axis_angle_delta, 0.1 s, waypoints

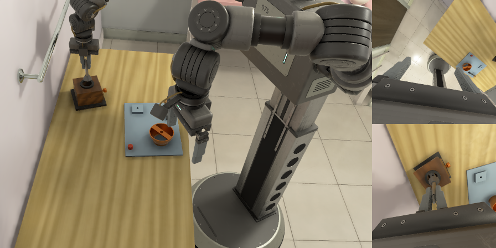R 570 -543 186, 0 1 -100, -90 43 1, 11. L 582 251 554, 0 0 -100, 0 -100 0, 110. Base. Camera 921 727 1194, -41 -57 -71, -87 48 11

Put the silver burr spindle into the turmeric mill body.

right position: 0.2 -0.3 -0.9; rotation: -0.62 -0.55 -0.56 0.5; gripper: 0.0
left position: 0.0 0.1 -0.1
base: 0.0 0.0 0.0
